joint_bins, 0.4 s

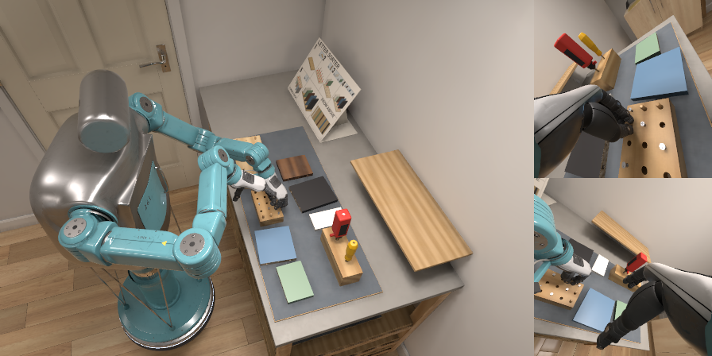R joints 104 16 -89 111 -119 94 -86, 462 1 257, 0 0 -100, 100 0 0, 96, tips 15 -12 123, 21 106 124, 4 106 125. L joints 39 21 -32 97 36 -75 -2, 534 118 63, 0 1 -100, -80 61 0, 0, tips 15 -38 124, 24 -53 126, 7 -53 125. Torso joints 325. Base. Camera 529 -694 1219, -2 63 -78, 100 4 0

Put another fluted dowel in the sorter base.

128 128 128 128 128 128 128 255 128 128 128 128 128 128 128 128 128 133 133 132 139 134 114 132 0 128 128 128 128 128 128 128 128 128 128 128 128 128
